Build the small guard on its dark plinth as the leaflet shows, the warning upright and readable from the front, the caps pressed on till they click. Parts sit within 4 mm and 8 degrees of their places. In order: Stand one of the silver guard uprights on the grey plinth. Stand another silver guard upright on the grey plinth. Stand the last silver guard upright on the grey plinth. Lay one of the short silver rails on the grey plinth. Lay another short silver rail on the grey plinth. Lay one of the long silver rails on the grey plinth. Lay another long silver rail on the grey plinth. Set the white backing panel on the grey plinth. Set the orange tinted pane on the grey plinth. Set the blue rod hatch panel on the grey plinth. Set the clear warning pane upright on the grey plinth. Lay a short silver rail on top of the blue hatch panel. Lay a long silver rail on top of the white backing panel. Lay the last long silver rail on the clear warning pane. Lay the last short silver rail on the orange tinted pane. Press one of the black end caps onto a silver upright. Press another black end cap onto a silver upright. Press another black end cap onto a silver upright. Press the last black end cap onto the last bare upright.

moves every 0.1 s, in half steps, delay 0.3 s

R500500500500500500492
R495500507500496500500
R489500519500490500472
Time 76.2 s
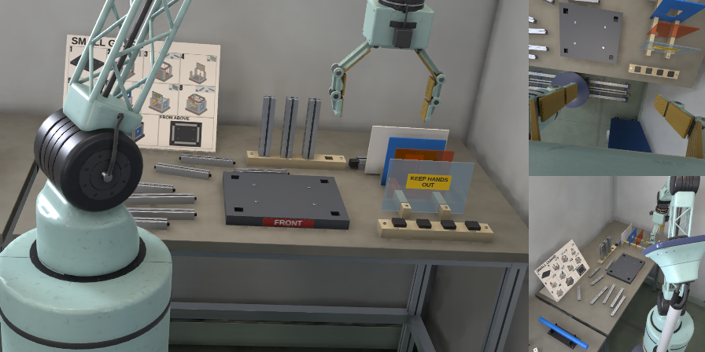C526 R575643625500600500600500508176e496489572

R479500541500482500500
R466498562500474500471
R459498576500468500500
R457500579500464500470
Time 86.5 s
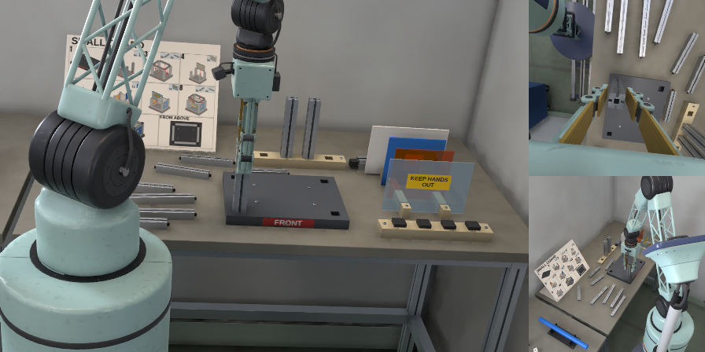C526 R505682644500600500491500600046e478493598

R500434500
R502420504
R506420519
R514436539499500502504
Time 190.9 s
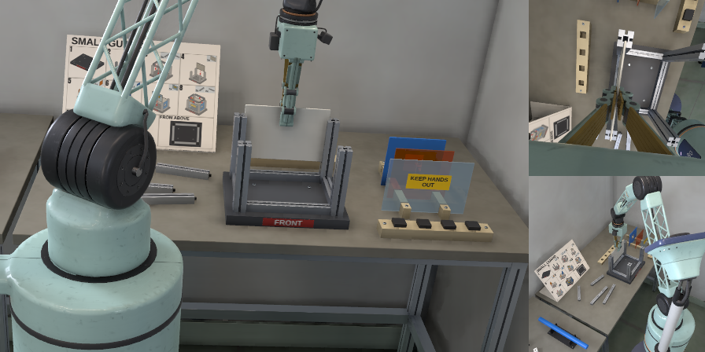C526 R530674689500600499508499400003e491505617

R500516500
R498512499
R500506500
hold
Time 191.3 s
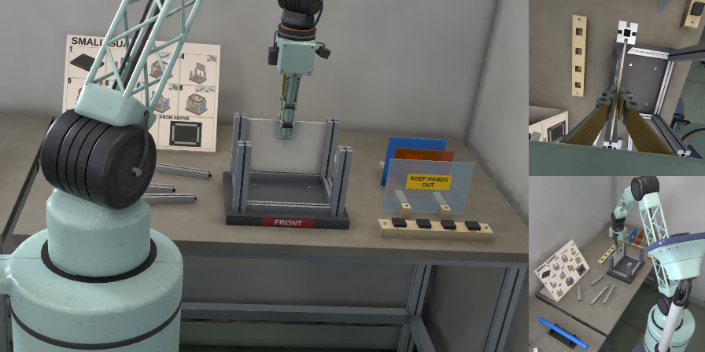C526 R530682688500600500508500400003e493508621

hold
R500504500500500500518
hold
hold
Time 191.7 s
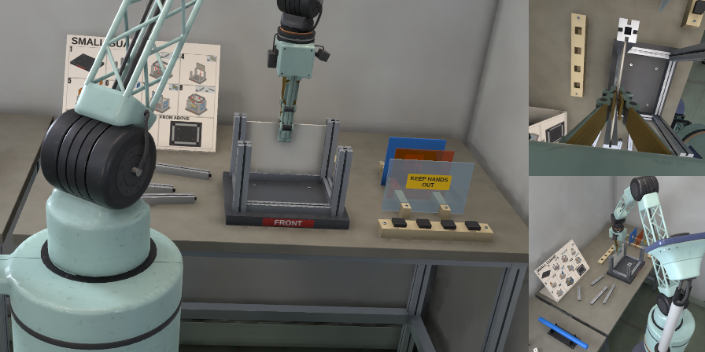C526 R530683688500600500508500400003e493509622

hold
hold
hold
hold
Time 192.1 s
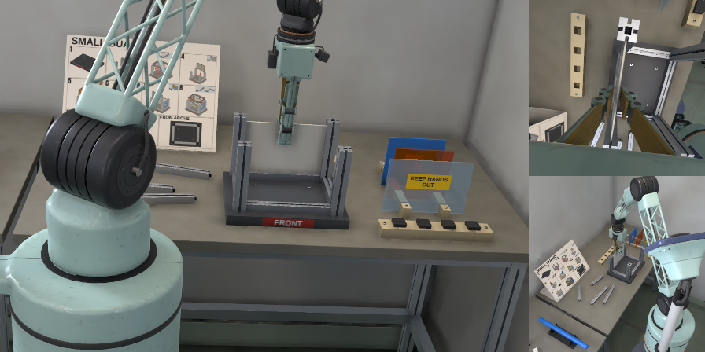C526 R530684688500600500508500400024e493509622

hold
R500484500
R503464500
R508436499
R516424499
R526434498
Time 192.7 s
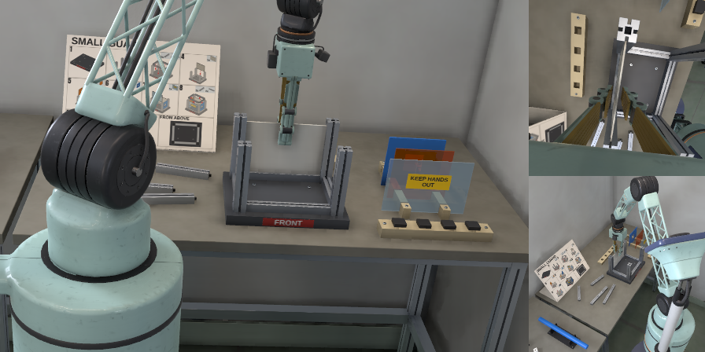C526 R530683688500600500508500400024e493508621

R541456497500500500503
R567476498
R588482493497500500504
R601486495
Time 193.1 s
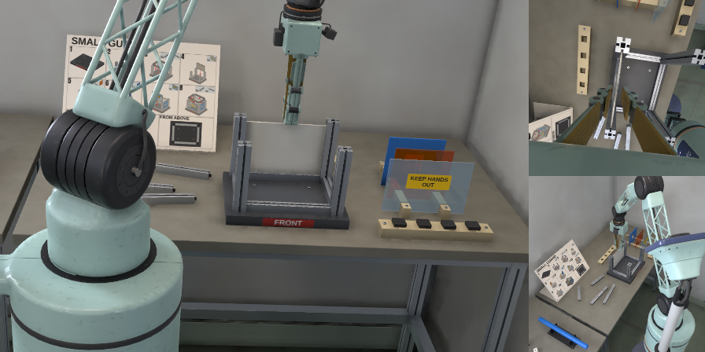C526 R532669688500600500508500400024e490502613

R606488496
R609492494
R612498493
R612504493
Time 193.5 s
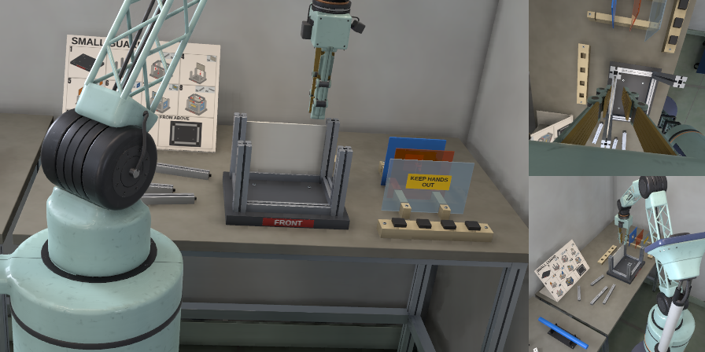C526 R550663687499600499509500400028e499505612

R609510494501500496503
R611516495501500496503
R609518494501500496503
R609520494
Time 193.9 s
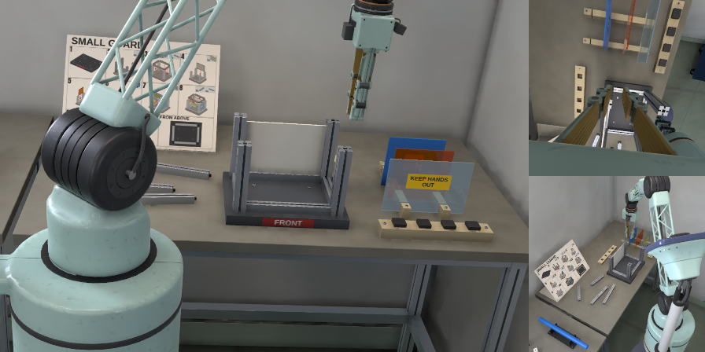C526 R574662686498600499509499400028e512511612

R607520494
R601520495
R588522496
R563528498
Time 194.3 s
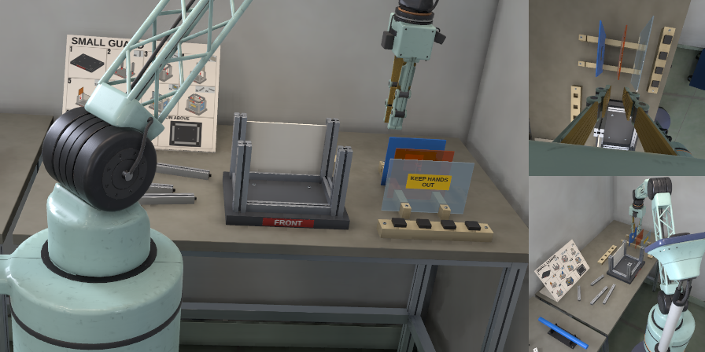C526 R598665685498600499509499400031e526521614

R538530498
R517526500
R504516501
R499508502
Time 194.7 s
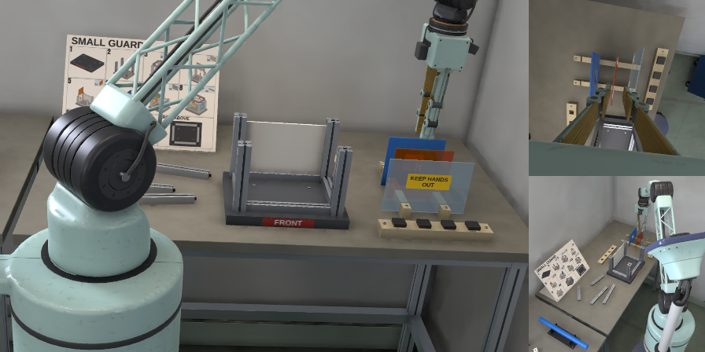C526 R616670684498600499509499400031e538532616

hold
hold
R498508510500500500493
R496516519
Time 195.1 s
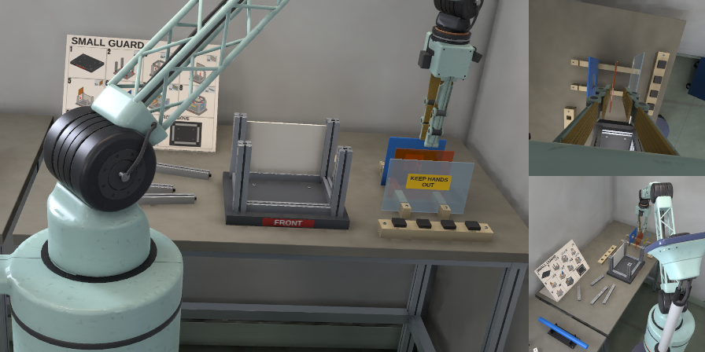C526 R618674684500600499509499400031e540533616

R496532519
R499540512
R501550506
R500552500
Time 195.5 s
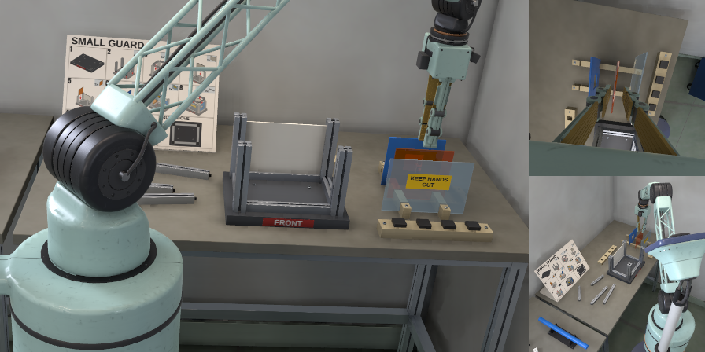C526 R618676686500600499509500400031e540535618

R500546500
R498538499
R500528500
R500514500
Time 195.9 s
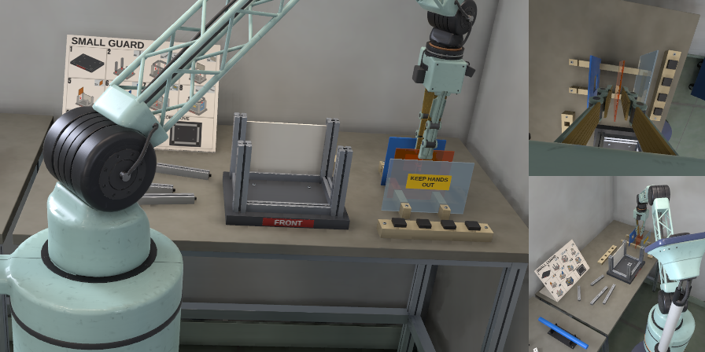C526 R618686687500600499509499400024e542540621

hold
hold
hold
R500500500501500498476
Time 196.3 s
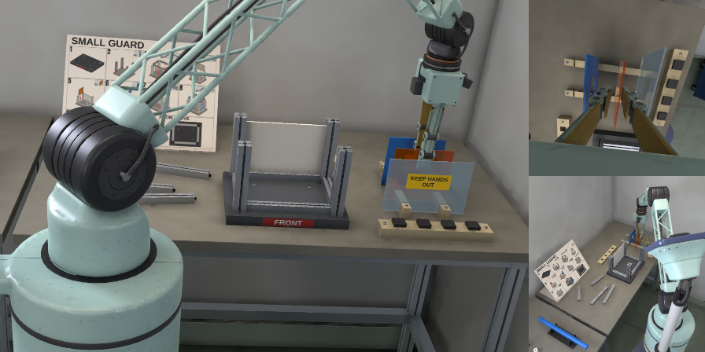C526 R618692687500600499509499400024e544543622

hold
hold
hold
hold
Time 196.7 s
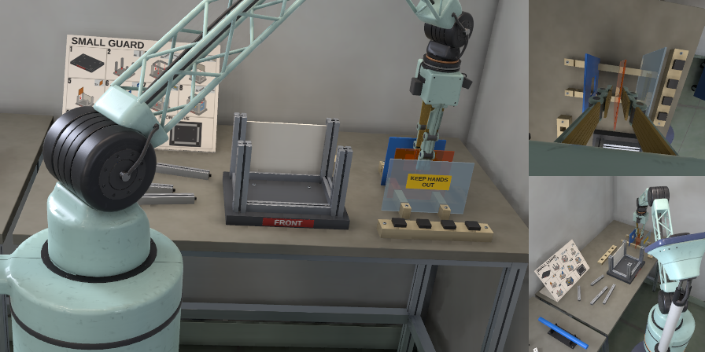C526 R618692687500600500509500400024e544542622

hold
hold
hold
R500488500
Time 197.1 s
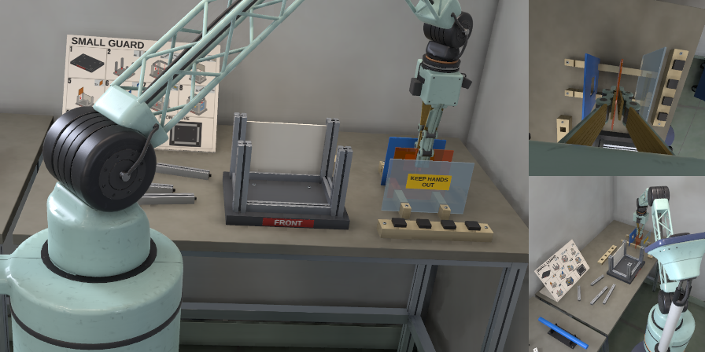C526 R618692687501600500509500400003e544542622

R500476500
R500466500
R498462499
R487450498500494503500
R470438494499488502500
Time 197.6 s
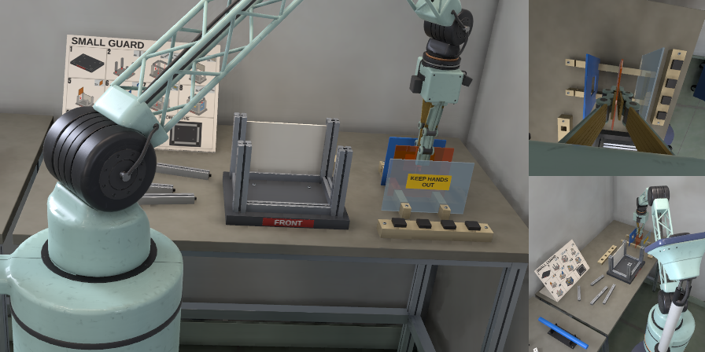C526 R618689687501600500509500400003e543541622

R446434489500478500500
R427438486500470500500
R417438483499466502500
R413440485496464502500
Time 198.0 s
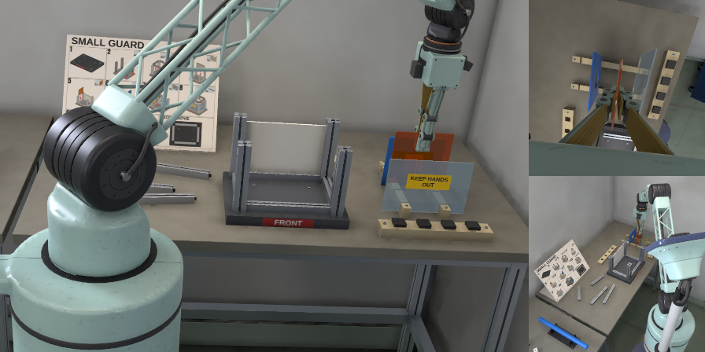C526 R615679687500600500513500401003e539534619

R414440484495464504500
R414438484497464505500
R414438484497464505500
R414440484497464505500
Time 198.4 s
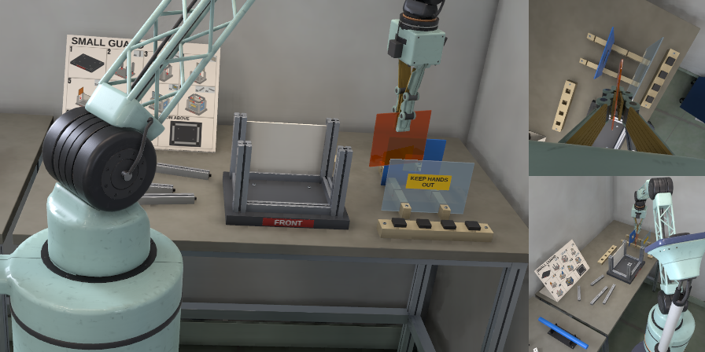C526 R598666683503600501537500407003e524518612

R414442484497464505500
R415446482497464505500
R414454484498464503500
R414464484498464503500
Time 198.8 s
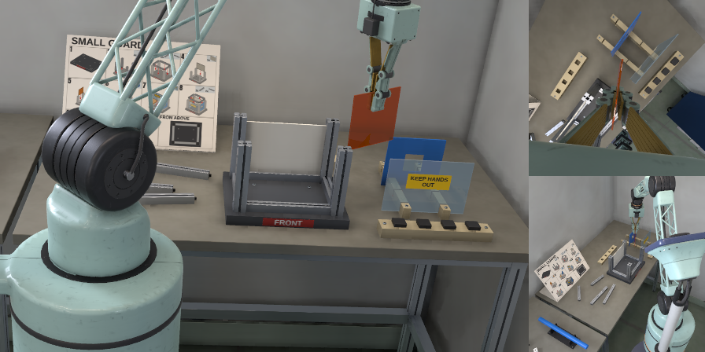C526 R579653680502600501561499420003e509506605

R414472484497464505500
R414478484497464505500
R413486485498462503500
R414490484498462503500
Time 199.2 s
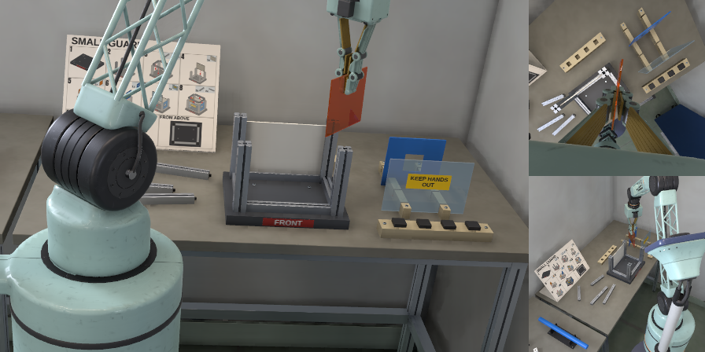C526 R560643676502600501580499440003e495496597

R414492484499464504500
R414494484499464504500
R414492484498464503500
R415494485498464503500
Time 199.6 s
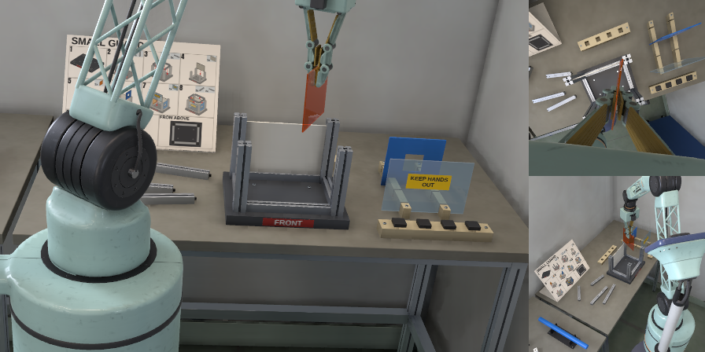C526 R542639672502600501593498464003e484490590

R420494485498466503500
R427498486499470504500
R448508491498480506500
R469520495499488504500
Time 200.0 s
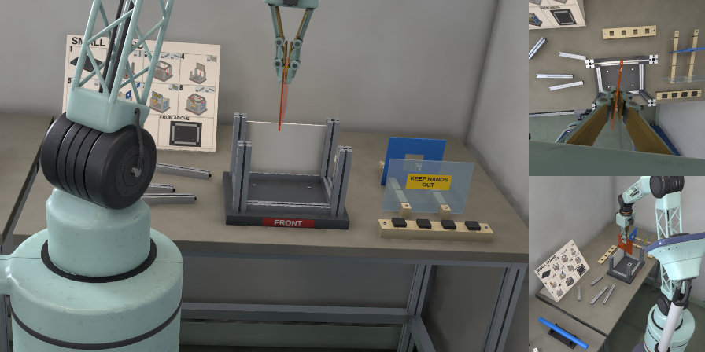C526 R523638668502600501600498491003e473485584

R486522500499494504500
R496514499
R500506500
hold
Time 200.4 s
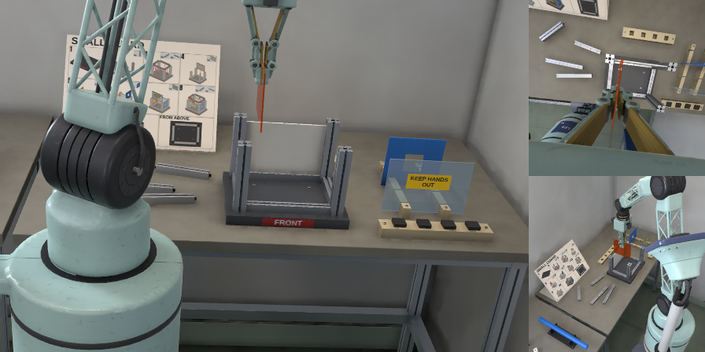C526 R511639666501600501600499508003e468483581

hold
hold
hold
hold
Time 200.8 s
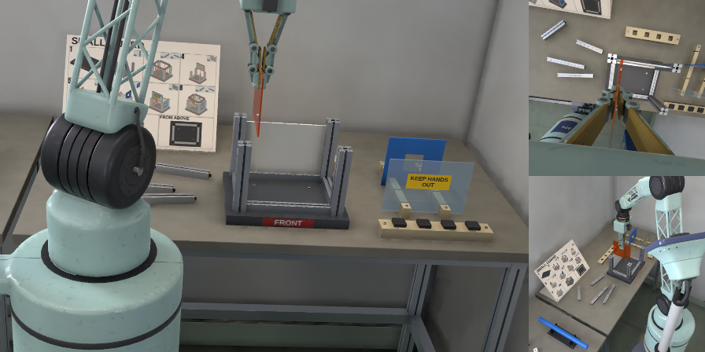C526 R510641666500600501600500508003e469484582

hold
R484500499
R468502497
R463506496
R470508498500498500500
R482512497
R494516498
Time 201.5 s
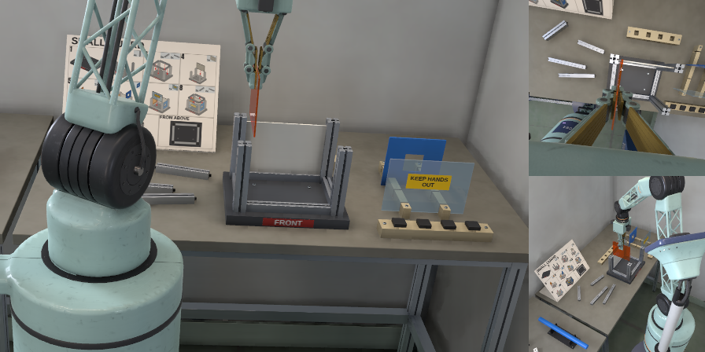C526 R507642665500600501600500508003e468483582

R500516500
R500512500
R500506500
R500502500
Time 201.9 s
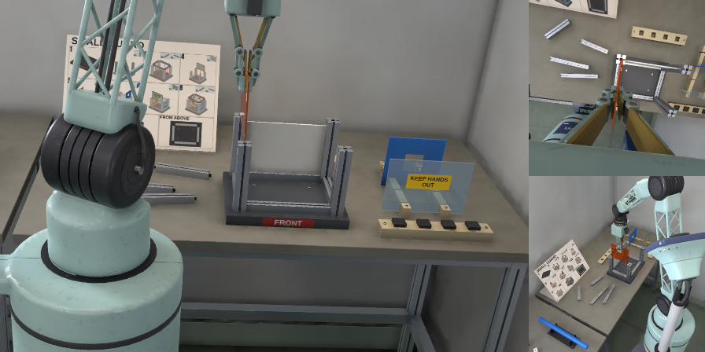C526 R503644665501600501600499509003e466483582

hold
hold
R500514500
R500532500
R502556501
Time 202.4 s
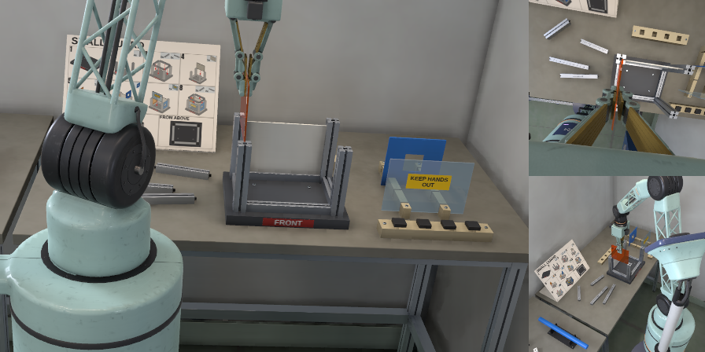C526 R503646665500600501600500509003e467484583

R500570500
R500580500
R502578501
R501576498
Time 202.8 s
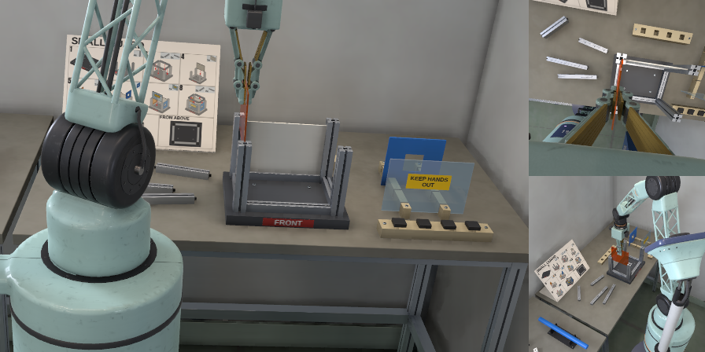C526 R503653665500600500600500509003e469486588

R500572500
R500558500
R500542500
R501528498
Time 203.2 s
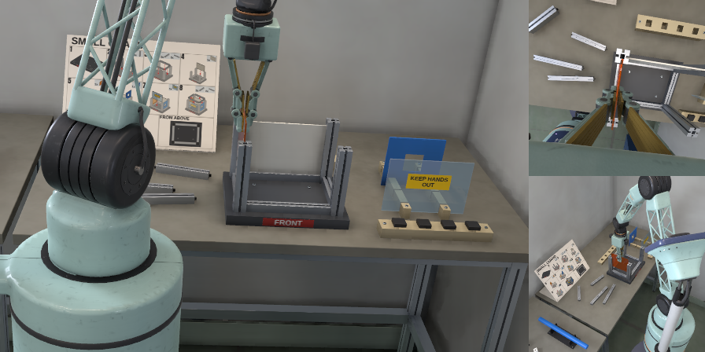C526 R503671665500600500600500509003e475492600

R500522500
R500516500
R500512500
R500506500
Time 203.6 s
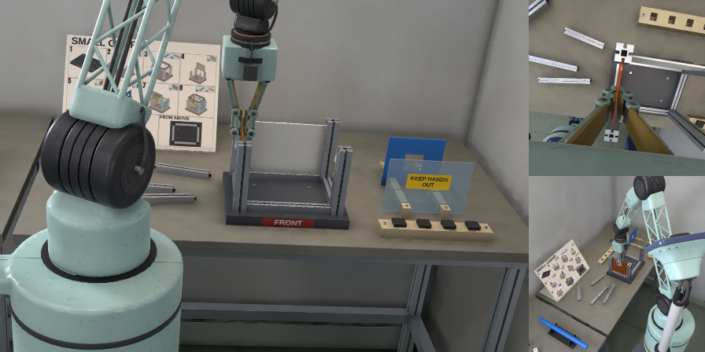C526 R503681665500600501600500509003e478496608

hold
hold
R500504500500500500518
hold
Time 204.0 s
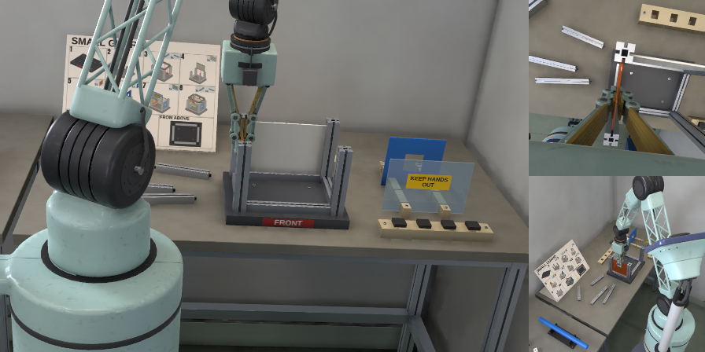C526 R503683665500600501600500509003e479497610

hold
hold
hold
hold
hold
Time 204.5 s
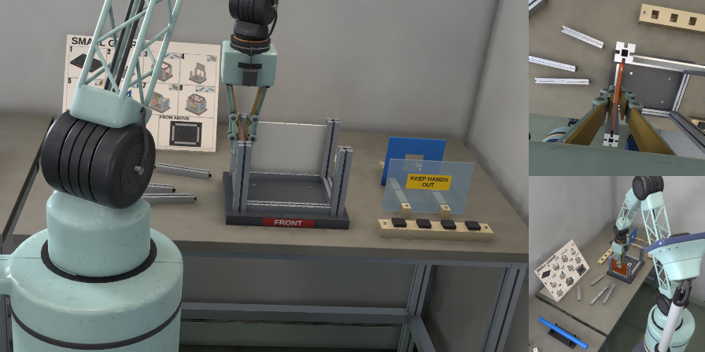C526 R503684665500600501600500509019e479497610

hold
R500482500
R502462501
R504436501500502500500
R511424505500504500500
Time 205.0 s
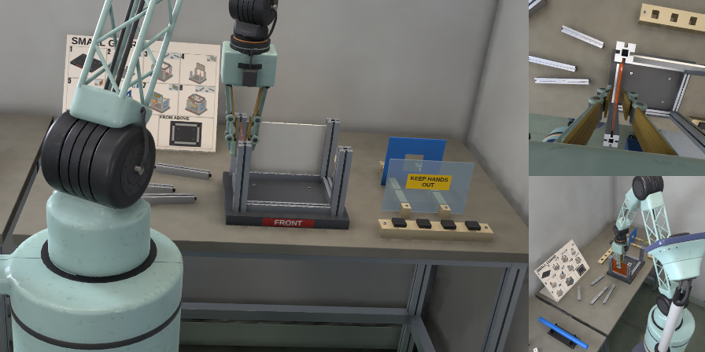C526 R503684665500600501600500509024e479497610

R530432509497512500500
R552454517497520500503
R577476527499530502503
R590486529500536500500
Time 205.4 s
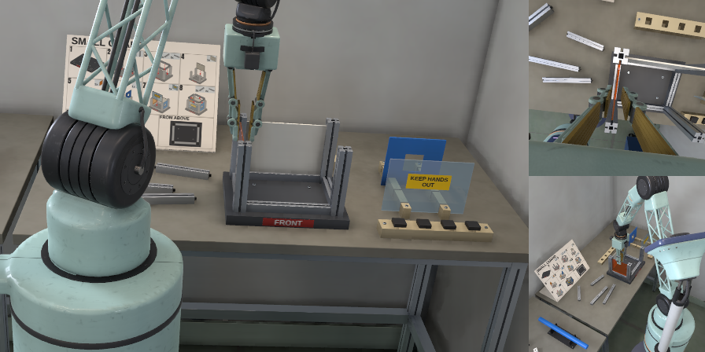C526 R504671665500600501600500507024e475492601

R599492530498538499500
R599494533498538499500
R599492530500538497500
R597492532501538496500
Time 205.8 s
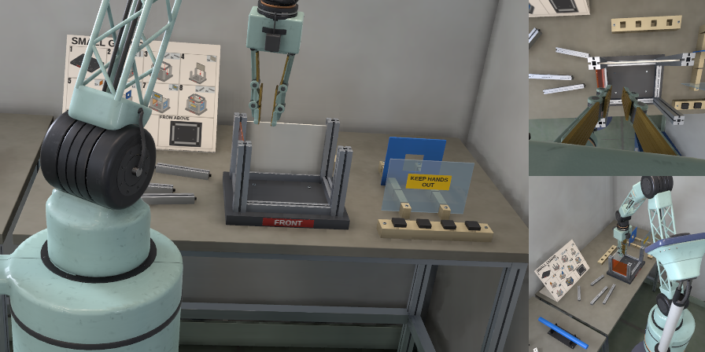C526 R519664670499600501599501487027e481493600

R597492532501538496500
R599492530501538496503
R599498530501538496500
R597500532501538496500
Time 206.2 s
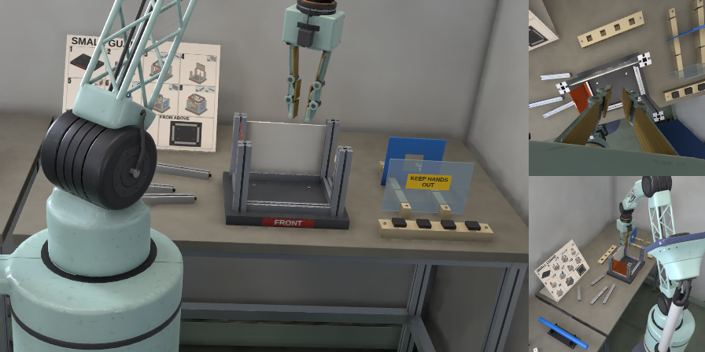C526 R540662677498600499591501459027e492498605

R597504532502538497500
R597510532502538497500
R599514530502538494500
R597518532502538494500
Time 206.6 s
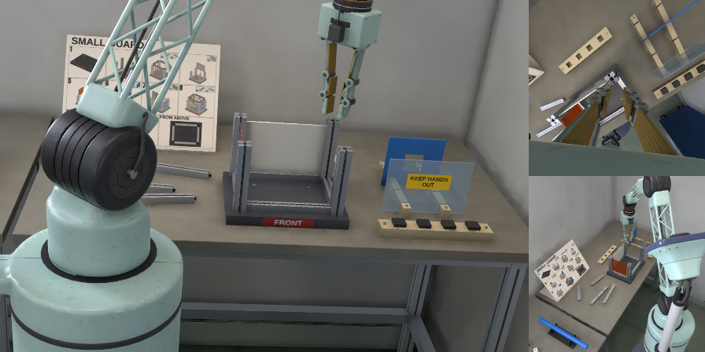C526 R561661684498600499576501435030e504506610

R597518532501538496500
R597520532502538497500
R597522532502538497500
R596520530502538494500
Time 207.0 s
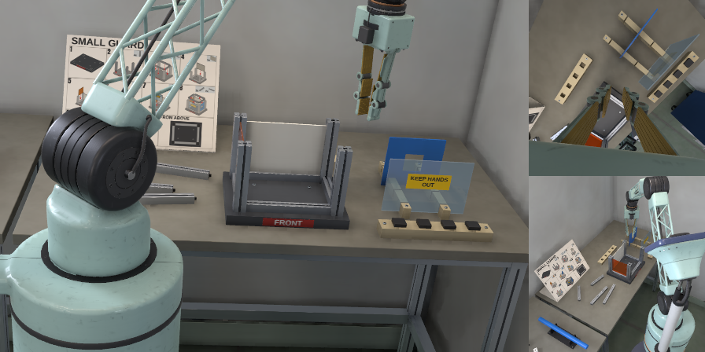C526 R582663691499600499554500416030e517516616

R591520530502536494500
R581522527503532495500
R562526519503524495500
R540530513502516497500
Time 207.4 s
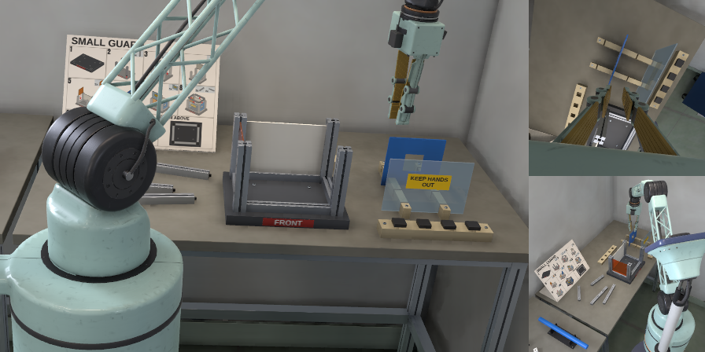C526 R603666697498600499528499404030e530530622

R516526509
R505518503
R499506502
R500502500
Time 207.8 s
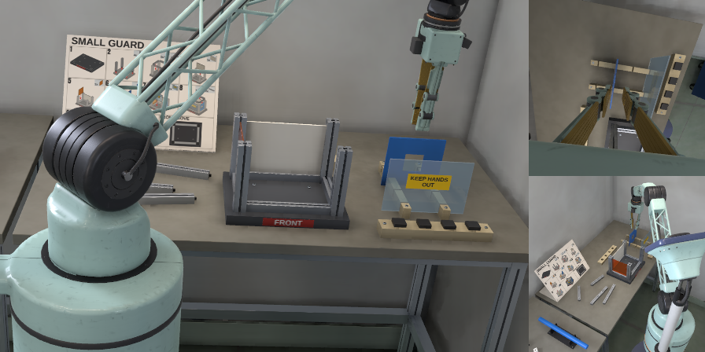C526 R616671702498600499509499400030e539542626

hold
R500500500
R499500502500500500494
R499508509
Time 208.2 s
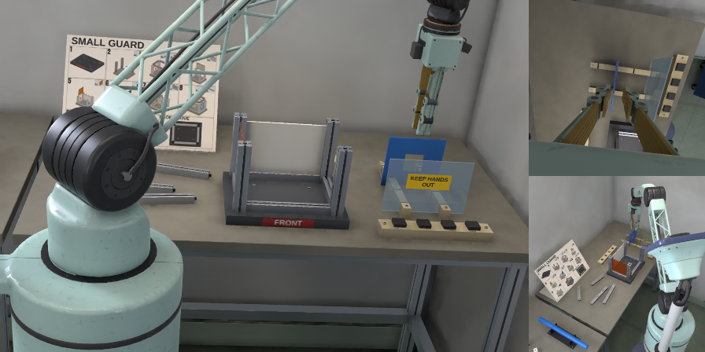C526 R617674702500600500509500400030e540542627

R499518516
R500534514
R500544510
R502550504501500498500
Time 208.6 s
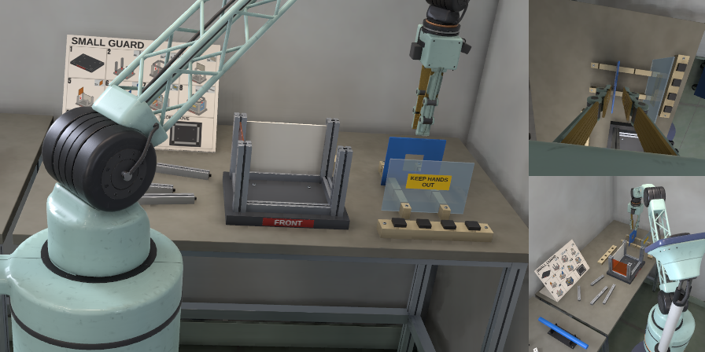C526 R617675703500600500509500400025e540543627

R500550500
R498544499
R500538500
R500524500
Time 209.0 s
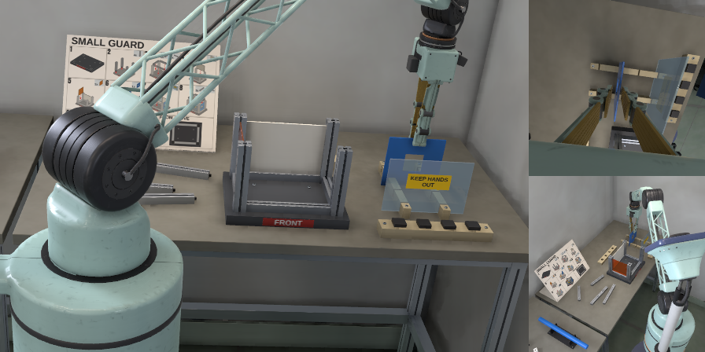C526 R617685705500600499509499400024e541548630

R500512500
R500504500
hold
hold
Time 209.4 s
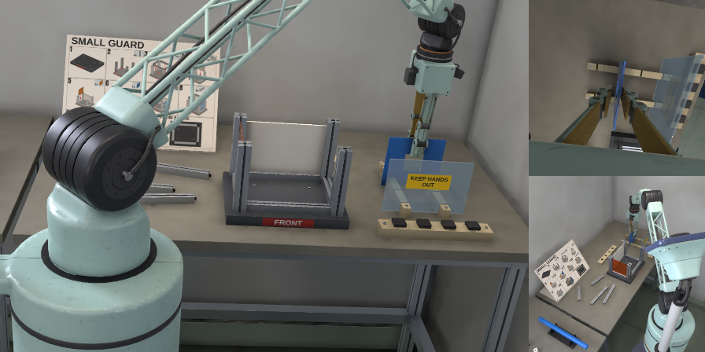C526 R617692705500600500509500400024e543551632

R500498500500500500476
hold
hold
hold
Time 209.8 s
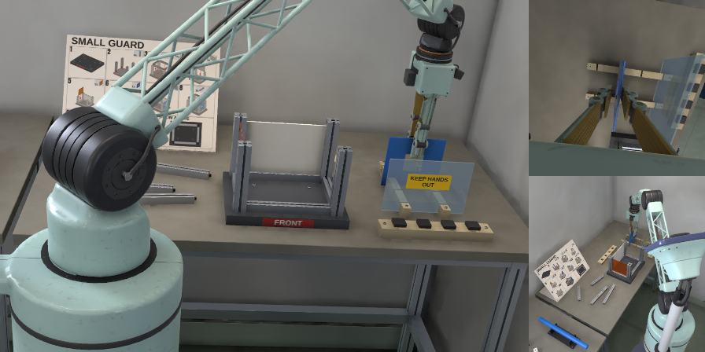C526 R617692705500600500509500400024e543551632

hold
hold
hold
hold
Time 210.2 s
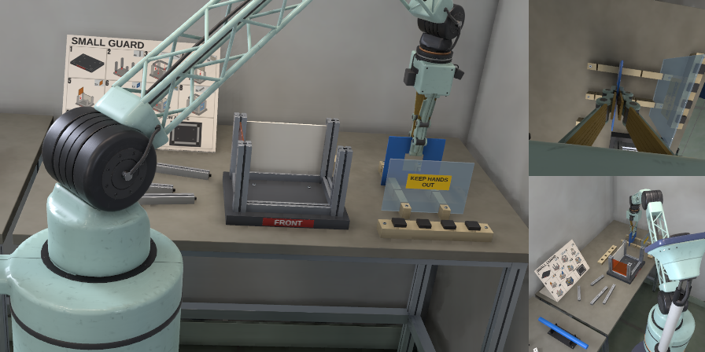C526 R617692705500600500508500400003e543551632

R500490500
R500478500
R500466500
R498458499500498500500
R487448494500492500500
R475438487500484500500
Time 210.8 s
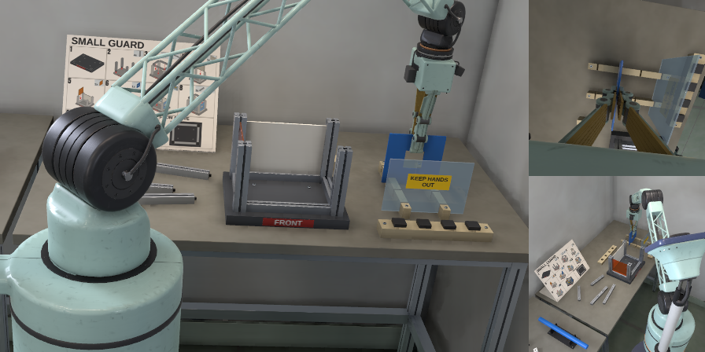C526 R617689705500600500508500400003e542550631

R463438479500474500500
R452448474499466502500
R449454472498464503500
R449454472496466502500
